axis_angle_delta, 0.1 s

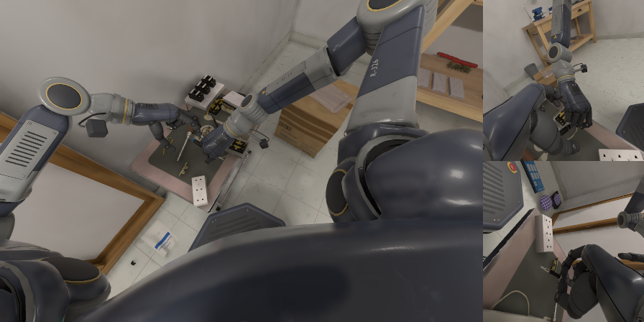R 401 2 563, 42 37 -83, -61 79 4, 0, tips 18 35 106, 22 55 108, 7 45 63, -10 43 56, -22 42 51. L 389 56 692, -25 -26 -93, -27 94 -19, 72, tips 15 -3 124, 24 -90 125, 6 -90 125, -10 -40 66, -21 -39 60. Camera 92 -19 1082, 42 -14 -90, -31 -95 0

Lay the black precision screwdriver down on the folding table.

right position: 0.4 1.2 -2.7; rotation: -0.54 0.78 -0.32 18.9; thumb: 0.2 1.0 -0.4; index: -0.1 -1.0 -0.6; ring: 0.0 -0.1 0.0; little: 0.0 0.0 0.0
left position: -3.4 1.2 -3.4; rotation: 0.43 -0.57 -0.70 11.9; gripper: 7.2; thumb: 0.0 0.0 0.0; index: 0.0 0.0 0.0; middle: 0.0 0.0 0.0; ring: 0.0 0.0 0.0; little: 0.0 0.0 0.0
